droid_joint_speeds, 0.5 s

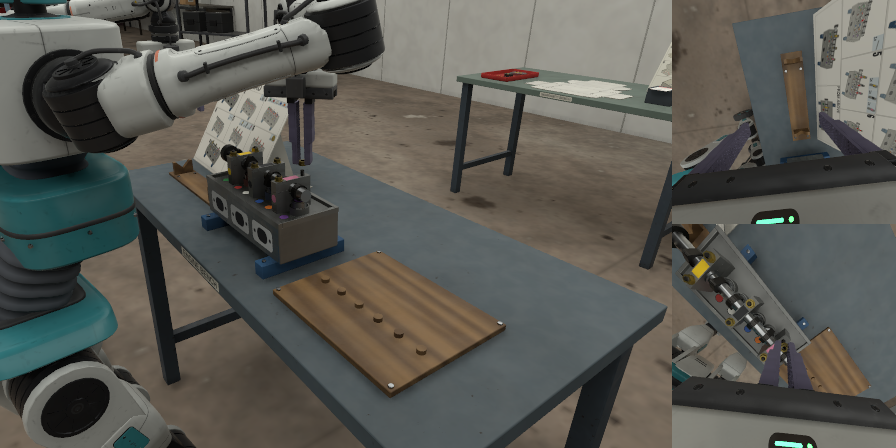R joints 110 38 -99 103 -75 90 -151, 445 -162 200, 0 -1 -100, 56 -83 1, 12. L joints 105 62 -91 102 -80 101 -57, 443 325 214, 0 0 -100, 99 -15 0, 128. Torso joints 359. Base. Camera -178 -865 504, 65 63 -43, 70 -71 1

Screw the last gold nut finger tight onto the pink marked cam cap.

[0.00, -0.02, -0.03, -0.01, 0.00, -0.02, -0.04, 1.00, 0.00, 0.00, 0.00, 0.00, 0.00, 0.00, 0.00, 0.00, -0.002, 0.000, 0.000, 0.000]
